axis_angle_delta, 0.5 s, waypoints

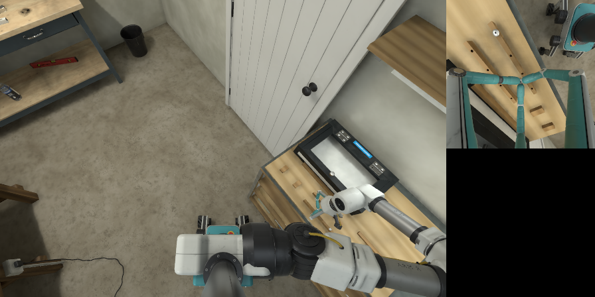R 187 -454 864, 2 1 -100, 42 91 1, 6, tips 0 -8 167, 9 5 167, -9 5 167. Base. Camera 35 -12 1948, 40 1 -92, 1 -100 -1

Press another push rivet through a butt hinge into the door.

position: 5.1 -7.1 8.9; rotation: 0.95 -0.14 -0.29 0.1; gripper: 0.0; thumb: 0.0 1.0 -0.6; index: -1.5 -0.8 -1.0; middle: 1.5 -0.8 -1.0
base: 0.0 0.0 0.0
